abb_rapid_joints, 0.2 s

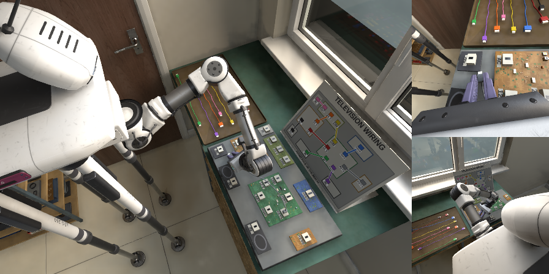R joints -11 111 120 111 -114 -100 -14, 569 -113 55, -19 69 -70, 96 27 0, 14. Torso joints 594. Base. Camera 377 -591 1006, 11 54 -83, 93 -36 -11
MoveAbsJ [-11.1,110.9,119.7,111.1,-113.6,-100.1,-13.8], vmax, fine, tool0;
g_MoveTo 13.9;
Set_torso [594.2];
Set_base [0.0,0.0,0.0];

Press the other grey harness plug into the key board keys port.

MoveAbsJ [-11.3,110.7,119.7,111.2,-113.2,-99.7,-14.0], vmax, fine, tool0;
g_MoveTo 0.0;
